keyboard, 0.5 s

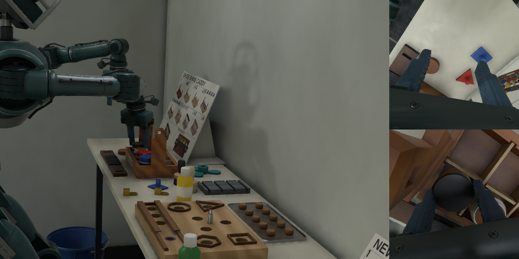R -170 508 2124, 9 98 16, 85 0 -52, 51. L -275 398 2330, 0 100 0, 72 0 69, 61. Base. Camera 574, 1 21 98, 100 -5 0

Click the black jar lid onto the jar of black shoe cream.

R> a3 r2 x10
